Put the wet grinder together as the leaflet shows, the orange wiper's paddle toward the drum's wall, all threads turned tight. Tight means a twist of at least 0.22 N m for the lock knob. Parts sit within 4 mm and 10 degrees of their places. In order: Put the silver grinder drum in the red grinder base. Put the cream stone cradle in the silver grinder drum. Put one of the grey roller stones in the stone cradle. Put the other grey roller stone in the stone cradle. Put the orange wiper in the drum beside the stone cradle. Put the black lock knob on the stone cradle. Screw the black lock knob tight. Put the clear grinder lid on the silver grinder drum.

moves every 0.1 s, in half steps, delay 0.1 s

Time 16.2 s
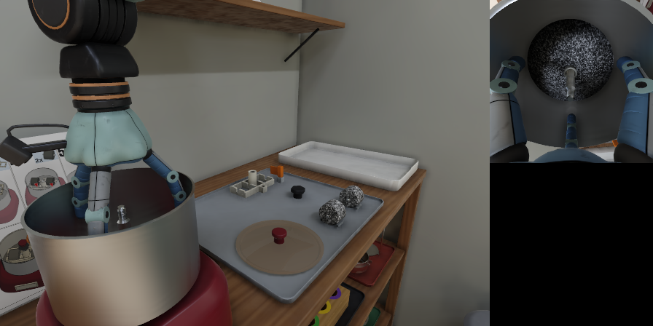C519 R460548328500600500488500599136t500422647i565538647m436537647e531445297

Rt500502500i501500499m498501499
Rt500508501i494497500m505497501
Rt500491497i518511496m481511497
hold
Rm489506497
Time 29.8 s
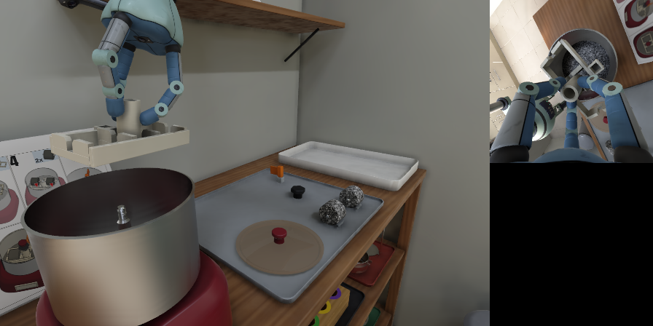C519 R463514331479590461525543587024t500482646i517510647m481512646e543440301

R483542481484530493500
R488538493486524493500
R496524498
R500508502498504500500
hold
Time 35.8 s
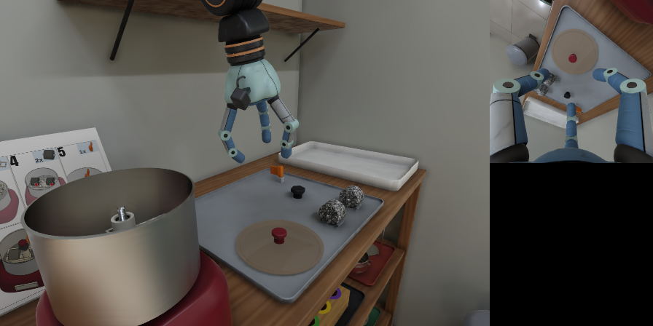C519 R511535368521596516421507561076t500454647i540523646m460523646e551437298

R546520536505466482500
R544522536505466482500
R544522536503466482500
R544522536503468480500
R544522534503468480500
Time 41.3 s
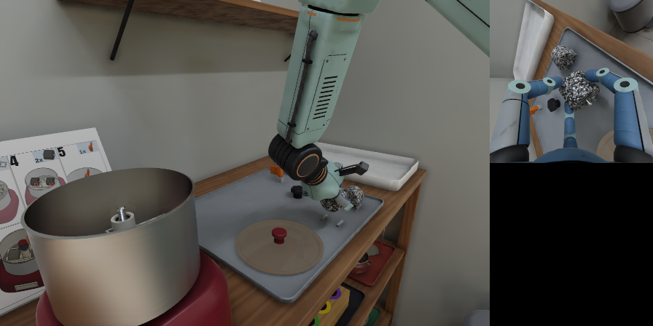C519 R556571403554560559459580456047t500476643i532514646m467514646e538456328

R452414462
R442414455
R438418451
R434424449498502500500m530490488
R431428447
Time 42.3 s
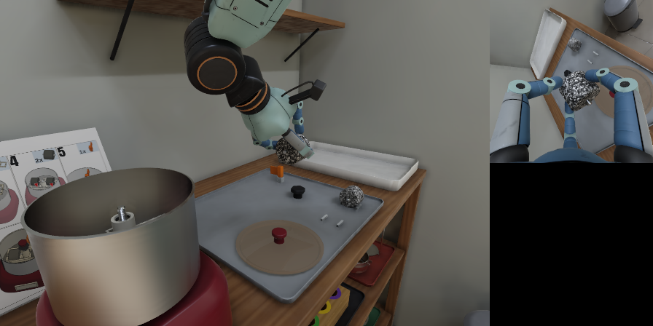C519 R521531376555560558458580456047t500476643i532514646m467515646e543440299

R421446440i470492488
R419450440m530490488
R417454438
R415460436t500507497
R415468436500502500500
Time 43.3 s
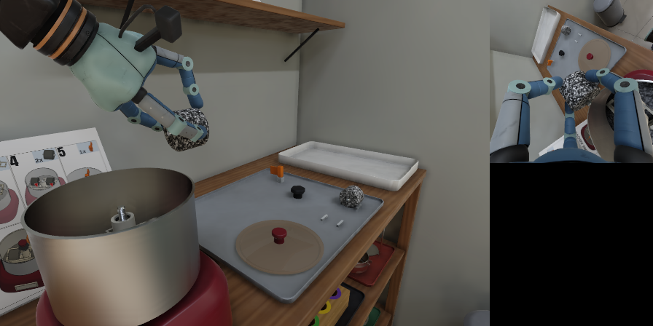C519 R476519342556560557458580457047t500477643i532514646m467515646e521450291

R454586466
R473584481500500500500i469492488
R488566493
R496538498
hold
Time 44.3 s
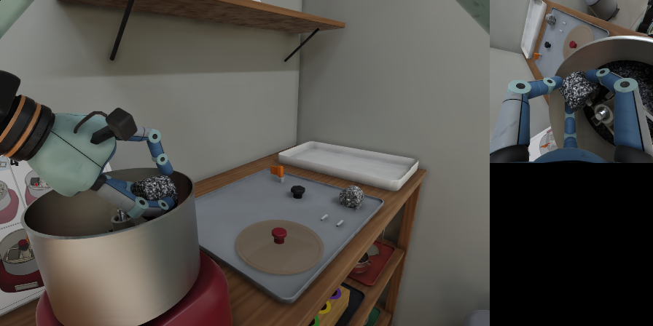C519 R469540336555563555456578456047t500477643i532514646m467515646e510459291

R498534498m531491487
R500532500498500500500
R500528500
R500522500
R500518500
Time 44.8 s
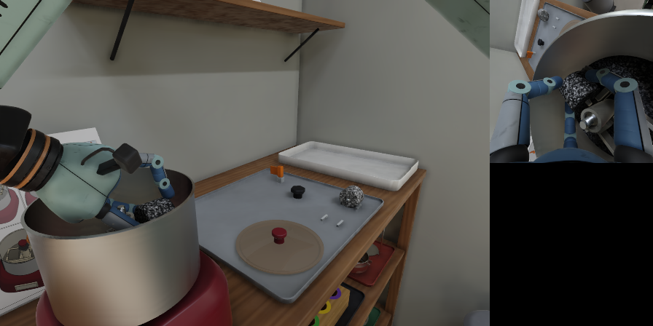C519 R468549336555563555456577455047t500477643i532514646m467515646e508462291

R500510500t500506498
hold
hold
R500500500t500505498i478491491m525492491
Rt500502499i491498498m509497498
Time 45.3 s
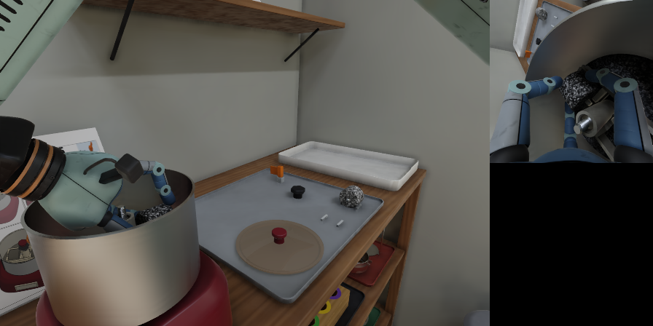C519 R468550336554563555456577455047t500476643i533514646m467515646e507463292

Rt500499500i501501500m499501500
Rt500499500
Rt500499500
hold
hold
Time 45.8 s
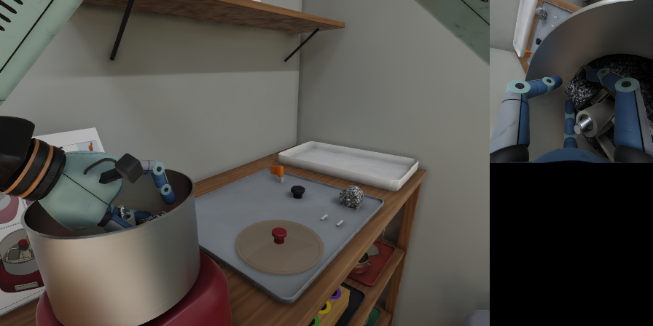C519 R468550336554563555456577455050t500475643i534515646m466516646e507462292

hold
R500472500
R500442500
R502424498t500494501i498501500m501500500
R506418502t500487503i502504501m498503501
R523424519t500482503i507507501m494506501
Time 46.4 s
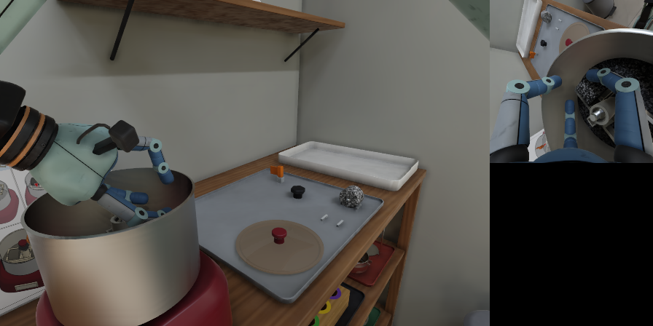C519 R469537336554564555455577455052t500472644i533515646m467516646e513457291

R546438540t500486502m494506501
R567464555502500498500t500492501i505505500
R577488565t500496500
R579502566m499501500
R581508568t500499500
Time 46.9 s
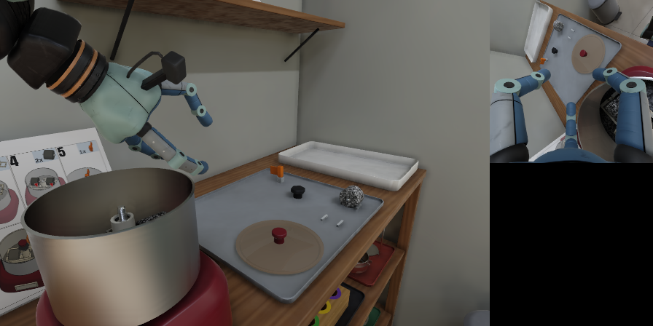C519 R484527349555563555456578455075t500455646i540523647m461522647e527447294

R581516566502498500500
R581518566
R581520566
R579522566
R579526566502500498500
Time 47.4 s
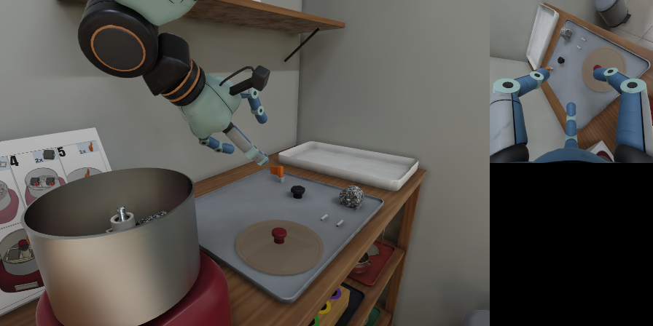C519 R506531367554563556456578455076t500454646i540523646m460522647e537442299

R579528566
R577528567
R577530567
R579532564
R579534564502498500500
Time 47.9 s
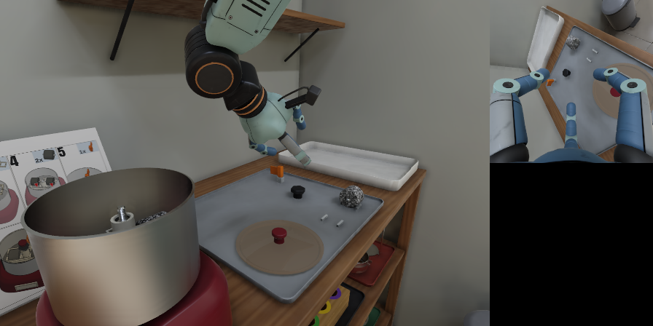C519 R528539385555562556457578455076t500454646i540523646m460522647e542442305

R577536567
R575536565
R575538565502500498500
R575540565
R575544565
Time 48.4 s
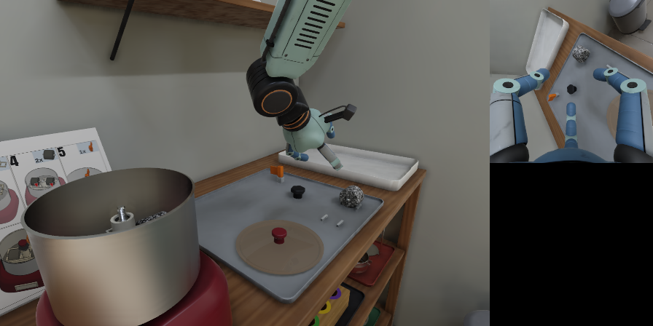C519 R550549402555561557458579455076t500454646i540523646m460522647e544446317

R573546563
R573550563502498500500
R571554561
R567560559502500498500
R559564553
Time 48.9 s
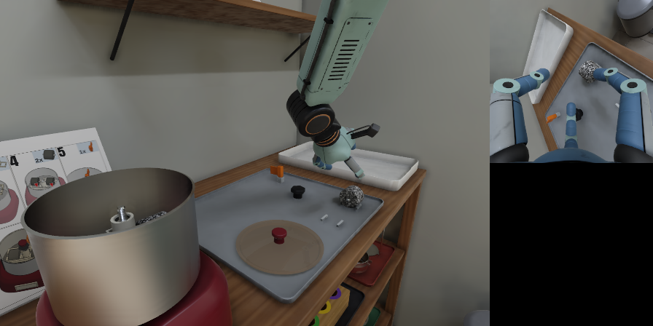C519 R570562418555561557458579455076t500454646i540523646m460522647e548455333

R542562538502498500500
R525554523
R511532512
R502510504502500500500
hold
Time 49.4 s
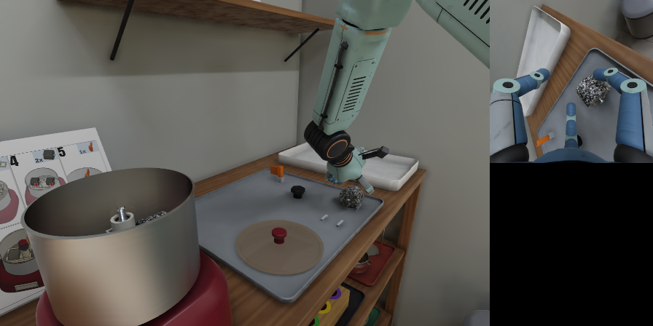C519 R578575426555561558458579456076t500454646i540523646m460522647e550463342

hold
R496520500
R496540500
R496544500500498500500
R498538500
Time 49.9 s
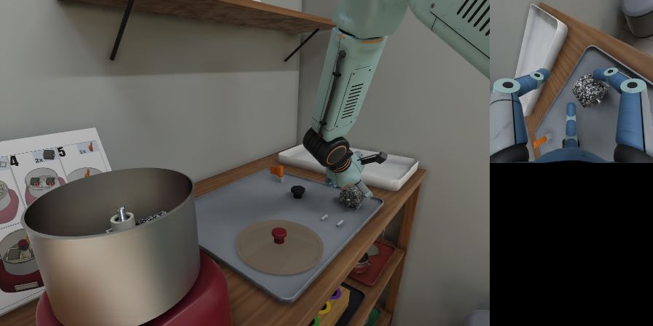C519 R578580425555560558458580456076t500454646i540523646m460522647e549467345

R500522500
R500508500
hold
Rt500506500i495497500m505497500
Rt500512500i490494500m511494500
Rt500512500i490494500
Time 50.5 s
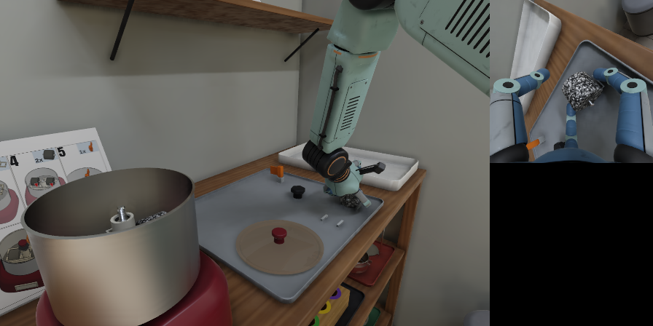C519 R578584425554560558459580456071t500457647i538522647m463521647e548469347

Rt500512500i490494500m511494500
Rt500501499i496498499m505498498
Rt500505498i487494496m514493495
Rt500512495i476488491m524488490
Rt500517493i470484487m529485487
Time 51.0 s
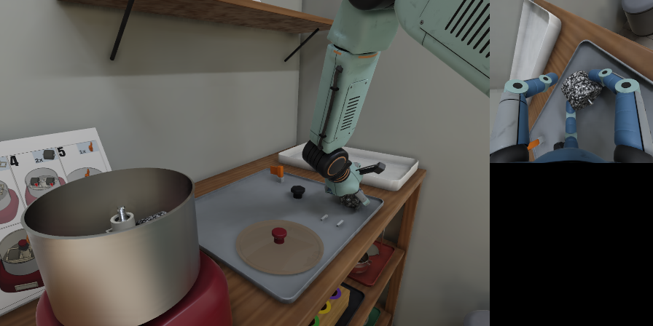C519 R578585425554561558459580456054t500470645i534517647m468516647e548470347

hold
Ri471489488
Rt500508497
Rm529489487
hold
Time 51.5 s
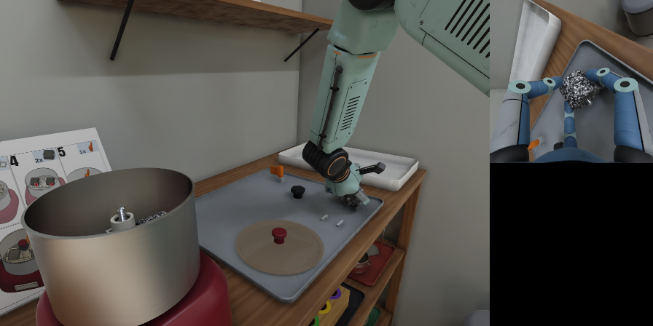C519 R578585425554560558459580456047t500476643i533514646m468513646e548470347

hold
hold
Ri470490488
R500498498
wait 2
R500498500
hold
R500494500
R500476498i470491488
R498454498m529490488
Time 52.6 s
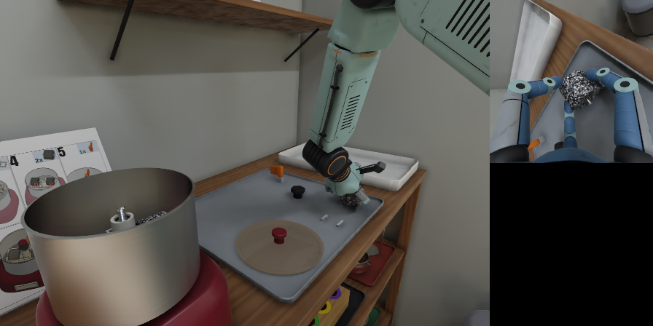C519 R578582425554560558459580456047t500476643i533514646m468513646e549468346

R492444492500506508500
R483442485503512518500
R473446477503518526500
R465450470501522530500
R458454466501522532500
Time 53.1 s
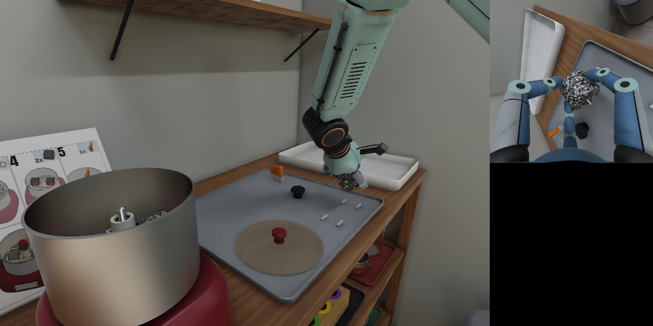C519 R572568420550568553440572464047t500476643i533514646m468513646e550456334

R458458464501522532500
R458460462501524530500
R456460462499526530500t500507497
R454460462497526530500m530491488
R454462462497526528500
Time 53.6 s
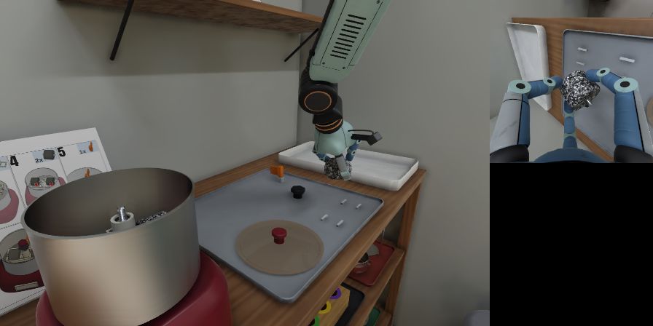C519 R560557410540581544416552481047t500476643i533514646m468513646e551446321

R454464462497528528500
R454464462497530528500i469491488
R454464460495530526500m530491487
R454466460495528524500
R454466460495530524500
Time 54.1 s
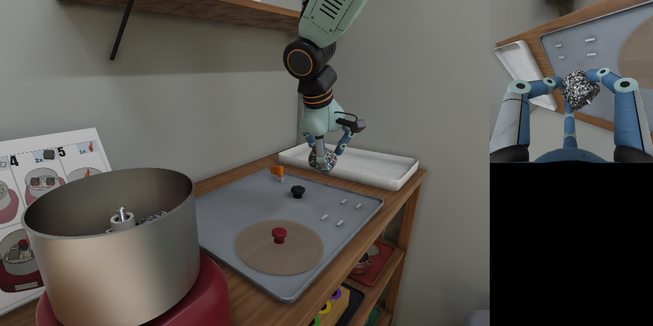C519 R547548400529590533405530505047t500476643i533514646m468513646e553441312

R454466460493530524500
R452468460493530524500
R452470460491532522500i469492487
R452468460491532522500
R452470460491532520500
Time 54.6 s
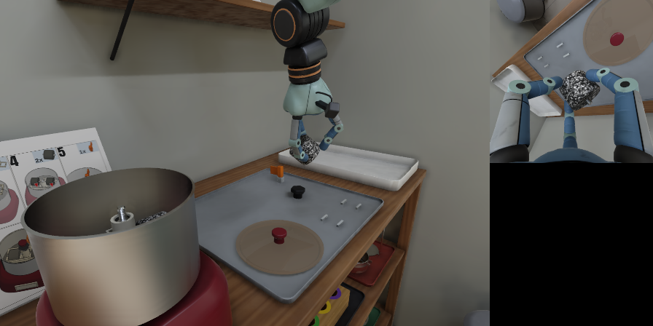C519 R534540389517596521406510531047t500476643i533514646m468513646e554438305

R452470460489532521500
R452470460489532519500
R454472460489534519500
R452472458487534519500m531492487
R452472458485534517500
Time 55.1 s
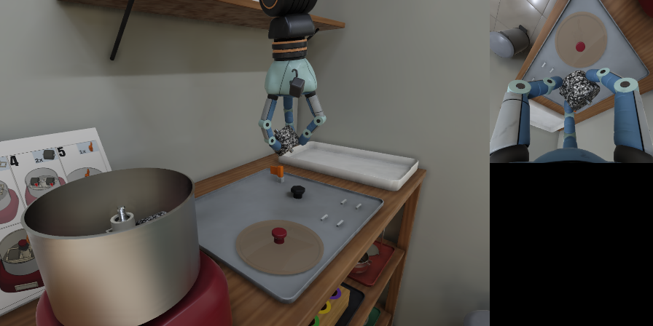C519 R521532377505600508419499559047t500476643i533514646m468513646e555436300

R452474458485532515500
R452474460485532515500
R452474458485534515500
R452476458485532513500
R450476458483532513500
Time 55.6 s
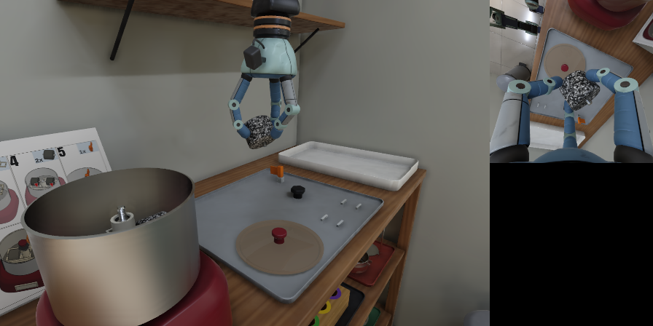C519 R507525366492600495441500581047t500476643i533514646m468513646e555436298

R450478458480534511500
R452480458480532511500
R452480458480532511500
R450480458480532509500
R450482456478532507500t500506498
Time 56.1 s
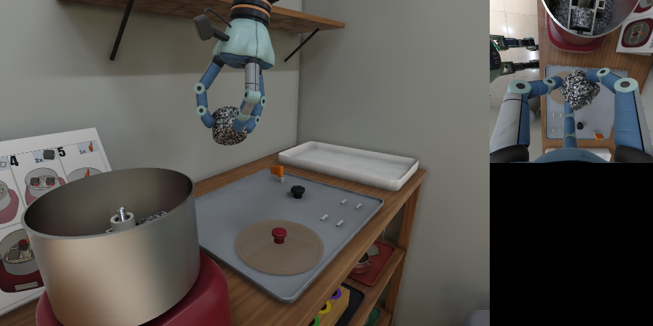C519 R493520354480596482468511594047t500476643i533514646m468513646e555435297

R450486456476530507500
R450486458476530507500i469492487
R450488458476530505500
R450490456476530505500
R450492456474528505500
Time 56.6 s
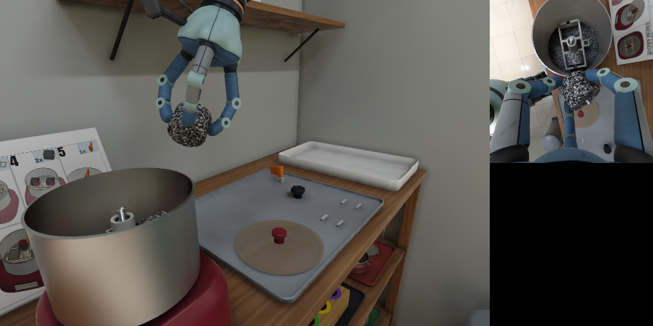C519 R478517342468590469495530595047t500476643i533514646m468513646e553436297

R450494456474528503500
R448498456474528503500m532492486
R448504456472528501500
R450510458472526501500i468492487
R450516458472526501500
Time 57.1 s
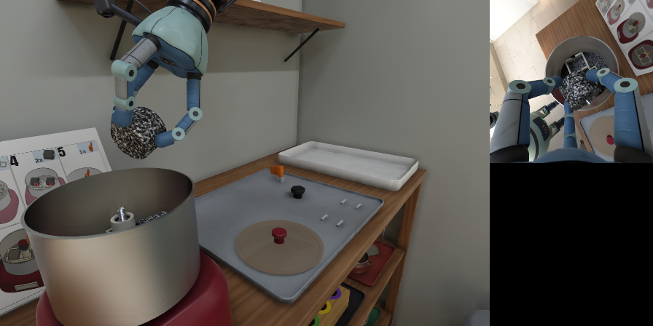C519 R464517330457580458518553583047t500476643i533514646m468513646e549437298

R452522460472526499500
R458534464470524499500
R463546470470524497500
R471554477470524497500
R479560483470522497500
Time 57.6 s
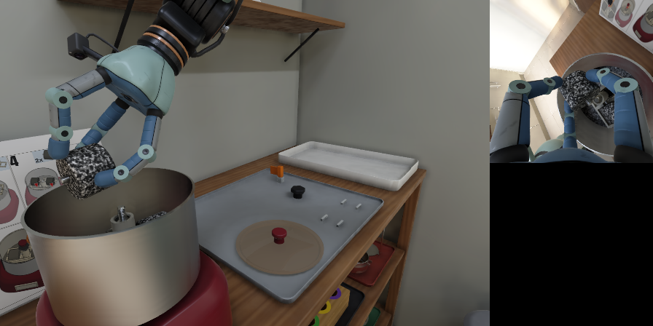C519 R452527320448568448536572559047t500476643i533515646m468513646e542441302

R490558490472518497500
R496548496478514497500
R500526500488508499500
R500508500
hold
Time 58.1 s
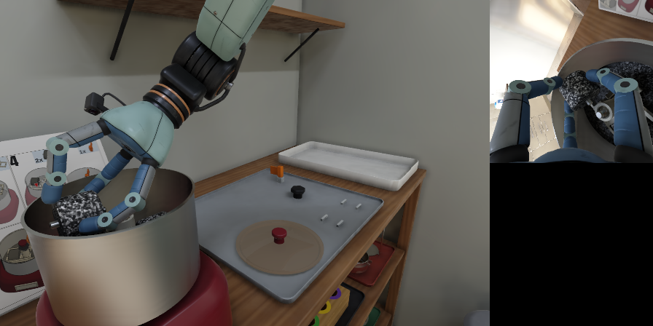C519 R450537319443560444543580542047t500476643i533515646m468513646e537445308

hold
R502510498504500496500t500505498m532493487
R504524498506500494500
R502534498506500496500m532493486
R500536500
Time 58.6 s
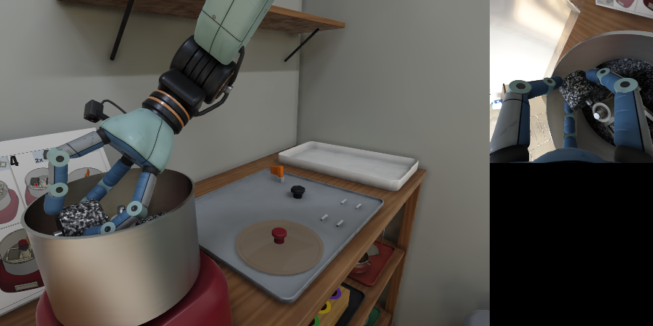C519 R451542318445563446545577544047t500476643i533515646m468514646e536446308

R500534500
R502530502
R502524500
R500520500
R500510500
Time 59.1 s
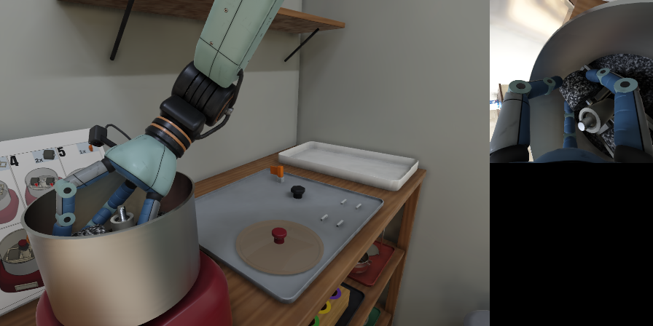C519 R451550318445564446545577545047t500476643i533515646m468514646e533449310

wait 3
R500500500t500504498i477491491m523491491
Rt500501500i491498498m509498498
Rt500499500i501501500m499501500
Rt500498500i501502500m499501500
hold
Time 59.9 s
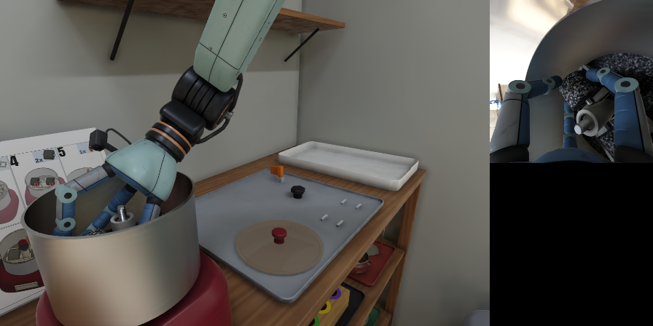C519 R451551318445564446545577545049t500475643i534515646m467514646e532449311

Rt500499500i501501500m501500500
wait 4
R500502500
hold
hold
R500472500i501502501
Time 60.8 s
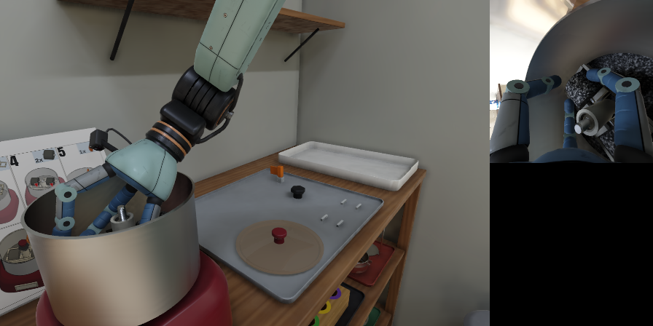C519 R451551318445564446545577545050t500474643i535515646m468514646e532449311

R500442500
R502420500t500495501i498501500m500501500
R504414504t500498503i493500500m506501501
R515424529508500498500t500498503i488497500m510498501
R529442557514500495500i489496500
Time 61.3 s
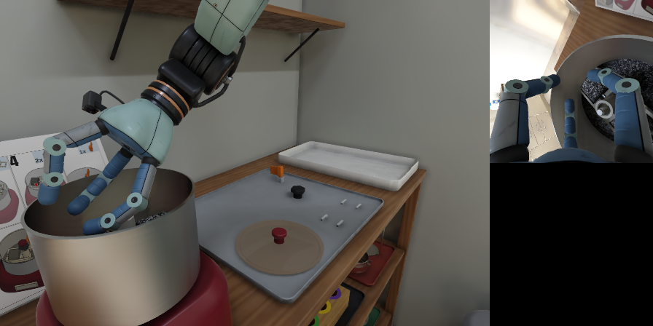C519 R452533319445564447546577545049t500471645i531517646m471515646e541442304

R542464578518500495500t500503501i496498500m505498500
R546484592518500495500t500502500i499499500
R548498596520500495500t500506498i493496497m508496497
R550506596520500493500t500502500i497499500m501500500
R550510596520500493500t500506498i493496497m507496497
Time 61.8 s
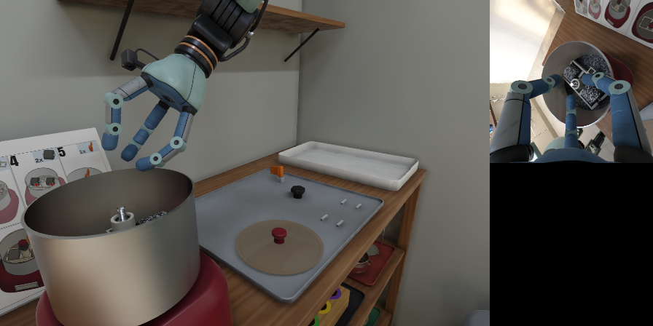C519 R464527343448575459549566557032t500475646i521512645m480511646e546441307

R548512596520500495500t500498501i502501501m498501501
R548516596520500495500t500499501i502501501
R548518594520500493500m496502502
R548518594520500493500
R548520594520500493500
